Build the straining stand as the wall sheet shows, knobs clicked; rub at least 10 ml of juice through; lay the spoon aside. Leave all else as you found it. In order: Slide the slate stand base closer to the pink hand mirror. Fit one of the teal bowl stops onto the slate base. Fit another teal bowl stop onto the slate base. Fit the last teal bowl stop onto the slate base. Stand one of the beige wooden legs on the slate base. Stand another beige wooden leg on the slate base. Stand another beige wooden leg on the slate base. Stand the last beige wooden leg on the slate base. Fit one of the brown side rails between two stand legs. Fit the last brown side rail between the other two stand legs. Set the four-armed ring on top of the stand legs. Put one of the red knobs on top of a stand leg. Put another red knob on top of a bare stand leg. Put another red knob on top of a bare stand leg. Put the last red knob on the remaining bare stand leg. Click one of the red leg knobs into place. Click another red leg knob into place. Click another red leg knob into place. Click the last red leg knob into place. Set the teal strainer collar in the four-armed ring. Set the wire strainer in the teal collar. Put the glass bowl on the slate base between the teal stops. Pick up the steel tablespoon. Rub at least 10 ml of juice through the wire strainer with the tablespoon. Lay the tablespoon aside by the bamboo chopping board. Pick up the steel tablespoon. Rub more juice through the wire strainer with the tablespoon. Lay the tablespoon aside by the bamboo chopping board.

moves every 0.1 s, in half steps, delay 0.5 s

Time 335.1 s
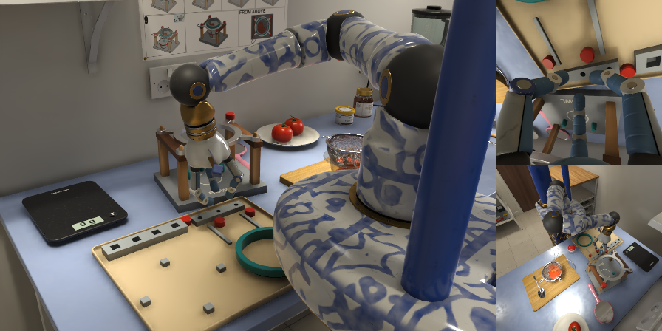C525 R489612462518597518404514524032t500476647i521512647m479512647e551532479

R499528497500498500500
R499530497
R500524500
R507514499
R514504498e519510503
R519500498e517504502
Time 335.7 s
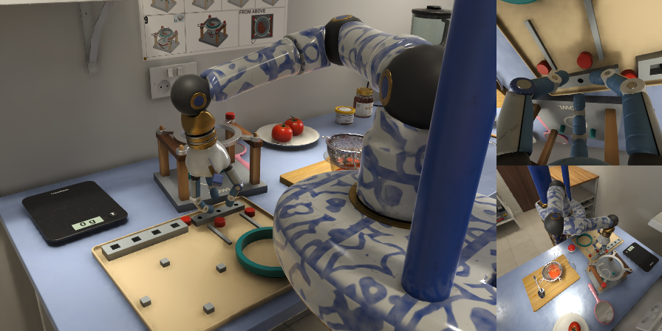C525 R489617461518597518404513523032t500476647i521512647m479512647e551535479

R517498497e517500502
R508486497e508490502
R501476498e502484501
R496470500e504488502
R497472501499502502500
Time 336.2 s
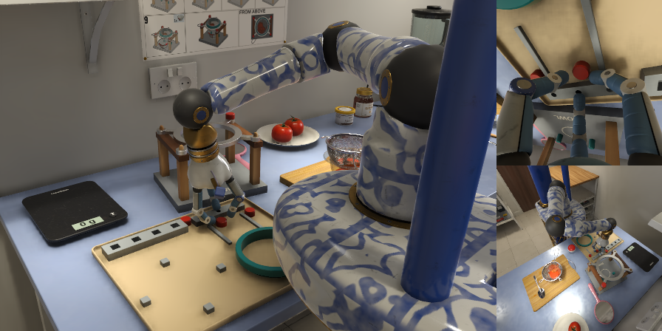C525 R490622461517597518403513523032t500476647i521512647m479512647e551538479

R501486498496516504500
R504498497494532508500
R504504496491546513500
R505504494487554516500e547526501
R508504493489554517500e552530499
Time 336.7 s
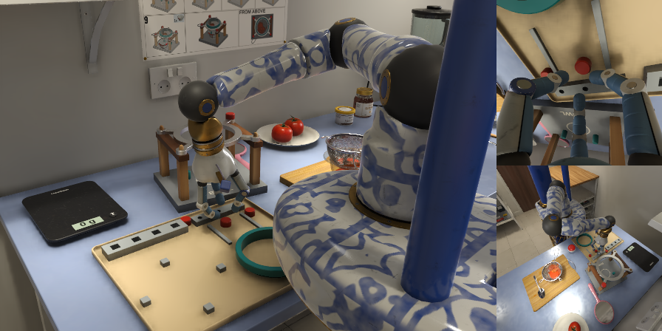C525 R492617461517597518403513523032t500476647i521512647m479512647e554535479

R508504493494550517500e548524497
R505504494495542515500e542518497
R504502497496532512500e533514497
R501502498499518506500
R501500498
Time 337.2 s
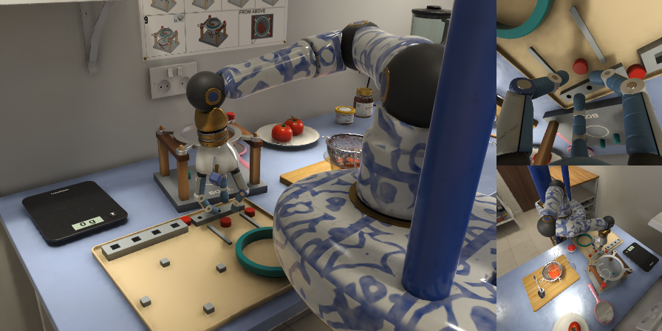C525 R492616459512599506415507552032t500476647i521512647m479512647e561538479

hold
hold
R500514500500508500500
R498528499500518500500
R498532499e495524497
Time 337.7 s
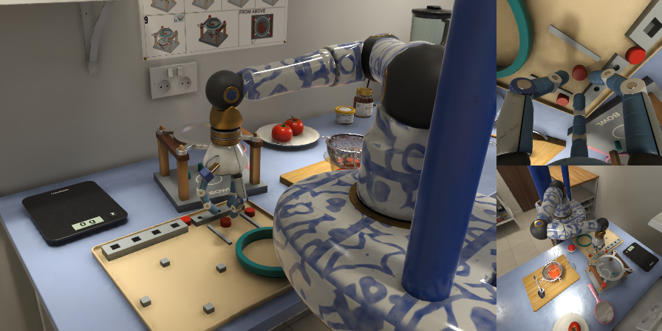C525 R493617458501600500438500578032t500476647i521512647m479512647e570542479

R499528497500504500500e501522498
R500516500
R500504500
hold
hold
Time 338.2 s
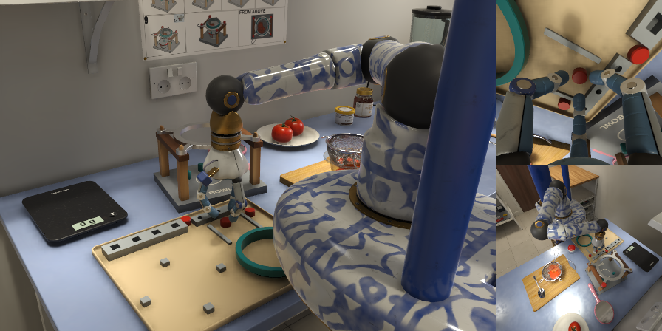C525 R493620458501600500443500582032t500476647i521512647m479512647e570544478

Rt500505500i495498500m504497500
hold
Rt500505500i495497500m504497500
Rt500505500i496497500m505497500
Rt500504499i495497498m505497498
Rt500509496i489493494m511494494
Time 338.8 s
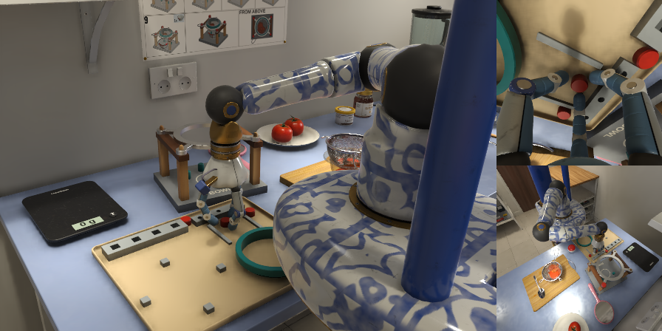C525 R493624457501600500445500583032t500476647i521512647m479512647e570547478

Rt500513492i483490489m517490489
Rt500513493m516491490
R500488500m515491491
R500470500
R501444503i484491491e505470503
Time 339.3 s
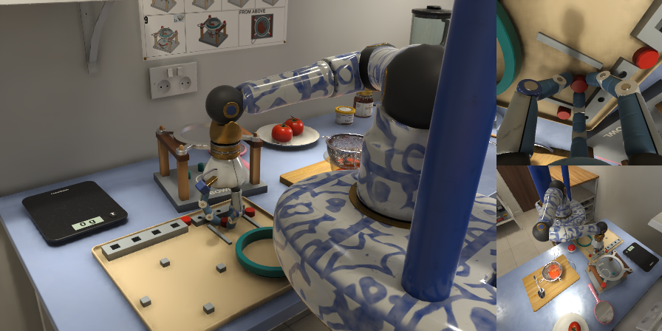C525 R493624457501600500445500583020t500482647i516509647m484509647e570547478

R503418508e508460502
R509404522t500514493i483490490m517490490e518452500
R518404545i482490490m518490490
R525416566
R532432583498502499500e543468490
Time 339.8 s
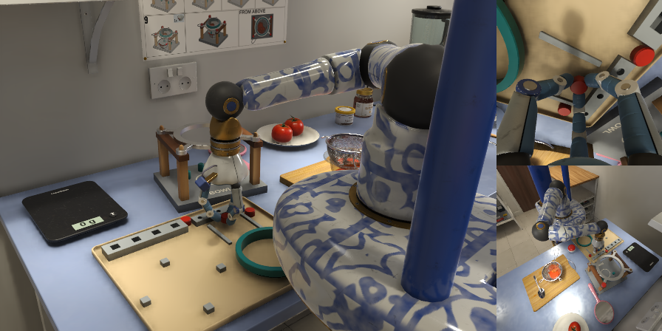C525 R493621457501600500445500583017t500483646i514508645m485508645e570545478

R536446597e541480489
R539452600500502500500e537482489
R538456598e530480490
R535460591503502499500e517482493
R527478576e506488496
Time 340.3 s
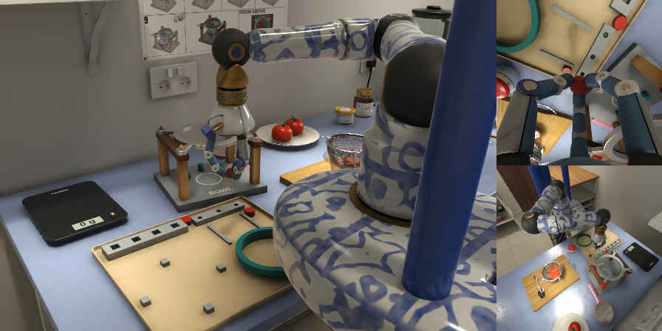C525 R497597467501600500445500583017t500483646i514508646m485508645e577531478

R518508549e503502499
R510520525e502512501
R504512509
hold
hold
